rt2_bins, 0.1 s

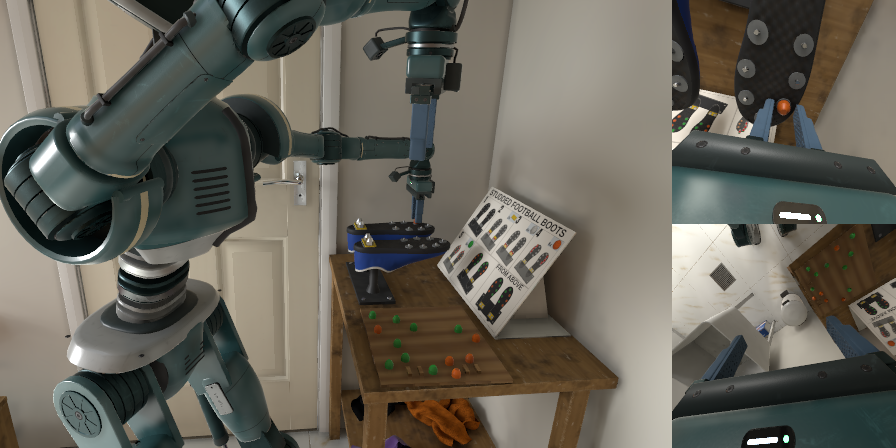R 413 53 487, 0 0 -100, 0 100 0, 110. L 353 714 172, 1 0 -100, -39 92 0, 28. Base. Camera 475 -613 583, -26 91 -32, 96 28 2

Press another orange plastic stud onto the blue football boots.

0 128 128 128 128 128 128 0 128 125 136 128 128 128 190 128 128 128
